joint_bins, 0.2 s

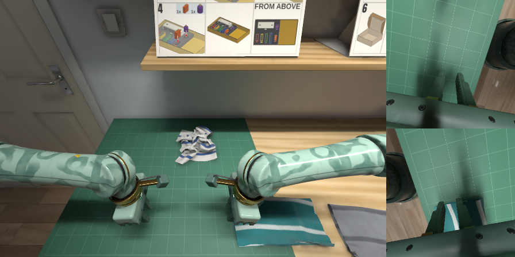R joints 87 39 -106 129 93 -83 28, 332 -108 876, 0 14 -99, 100 -1 0, 22. L joints 85 45 -104 131 93 -84 23, 330 133 876, -1 -14 -99, -100 0 1, 22. Torso joints 328. Base. Head 0 43. Camera 153 -1 1369, 73 0 -68, 0 -100 0

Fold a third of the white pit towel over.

128 129 128 127 129 129 126 70 128 127 128 126 129 128 128 69 128 128 128 128 128 128
